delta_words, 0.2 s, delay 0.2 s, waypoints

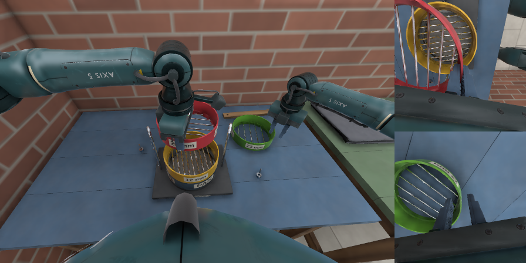R 316 445 426, 0 100 0, 75 0 -66, 28. L -43 316 260, -1 100 0, -17 0 -99, 4. Base. Head -4 46. Camera 530, 0 72 70, 100 0 0

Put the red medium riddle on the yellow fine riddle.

R right 0 tipaway 0 L right 4 down 33 near 40 cw 1 close 4 B500500500 E505499
